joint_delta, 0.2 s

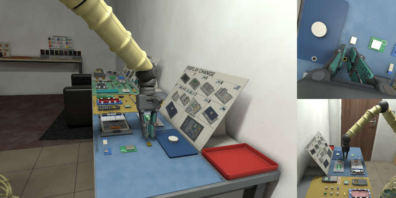R joints 140 2 25 95 -38 -58 128, 772 -80 30, 2 -25 -97, -100 -7 0, 15. Torso joints 437. Base. Camera 613 -693 354, 23 93 -29, 97 -23 5

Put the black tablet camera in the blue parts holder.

R496497498501500507502493 B500500500
